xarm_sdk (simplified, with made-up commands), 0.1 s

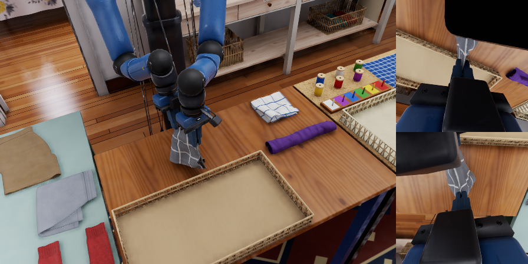R 457 -21 158, 22 7 -97, 45 -89 4, 2. L 551 30 158, 2 -3 -100, -46 89 -4, 7. Base. Camera 1243 -28 872, -71 7 -70, 17 98 -7
right.set_servo_cartesian([457.2, -21.1, 157.9, 177.8, -13.0, 27.5])
right.set_gripper_position(20)
left.set_servo_cartesian([550.6, 29.5, 158.1, -177.7, 0.3, -152.7])
left.set_gripper_position(62)
base.move(0.0, 0.0, 0.0)

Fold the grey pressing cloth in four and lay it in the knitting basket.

right.set_servo_cartesian([464.6, -26.4, 162.7, 176.7, -13.0, 33.5])
right.set_gripper_position(13)
left.set_servo_cartesian([553.1, 32.9, 163.3, -177.0, 0.1, -147.0])
left.set_gripper_position(66)
base.move(0.0, -0.1, 0.0)
